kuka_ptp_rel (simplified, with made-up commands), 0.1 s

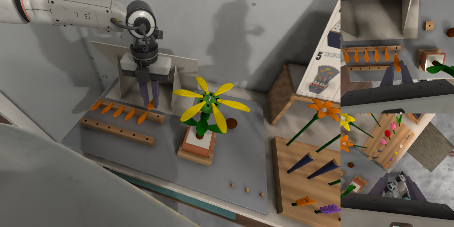R joints 133 68 -104 121 -63 104 104, 335 -300 1103, 0 0 -100, -77 -64 0, 63. L joints 112 54 -118 108 -80 77 66, 438 271 936, 0 -1 -100, 28 -96 0, 21. Torso joints 367. Base. Head 28 50. Camera 138 36 1331, 56 30 -77, 47 -88 0

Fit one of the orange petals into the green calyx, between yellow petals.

L: PTP_REL {A1 2.39, A2 -0.71, A3 1.78, A4 -0.57, A5 2.84, A6 3.12, A7 3.91}
L: GRIP(0.4)
